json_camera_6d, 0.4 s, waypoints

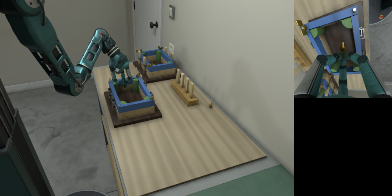R -114 -74 1071, 13 79 60, -89 -17 42, 0, tips 0 -8 151, 6 4 151, -3 2 150. Base. Camera 709, -2 -83 -56
{"arm": {"position": [-0.114, -0.074, 1.071], "rotation": [-0.436, 0.592, -0.678, -0.890, -0.171, 0.424], "gripper": 0.000, "thumb": [0.000, -0.008, 0.151], "index": [0.006, 0.004, 0.151], "middle": [-0.003, 0.002, 0.150]}, "base": [0.000, 0.000, 0.000]}

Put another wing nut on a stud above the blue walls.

{"arm": {"position": [-0.170, -0.121, 1.141], "rotation": [-0.368, 0.565, -0.739, -0.925, -0.141, 0.353], "gripper": 0.029, "thumb": [0.000, 0.018, 0.132], "index": [-0.025, -0.015, 0.123], "middle": [0.021, -0.013, 0.128]}, "base": [0.000, 0.000, 0.000]}
